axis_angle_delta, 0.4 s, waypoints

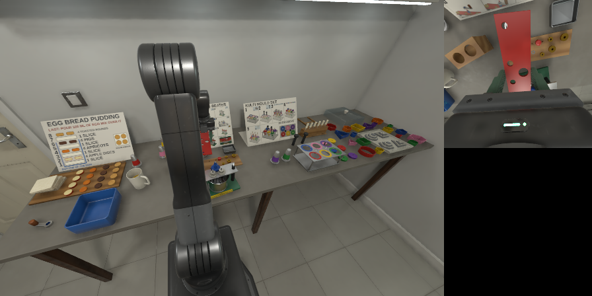R 550 -102 204, 1 0 -100, -10 -100 -1, 55. Base. Camera -86 -23 685, 74 -20 -65, -27 -96 0

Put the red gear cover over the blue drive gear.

position: -4.3 -0.9 0.0; rotation: -0.01 0.00 1.00 39.3; gripper: 4.5
base: 0.0 0.0 0.0
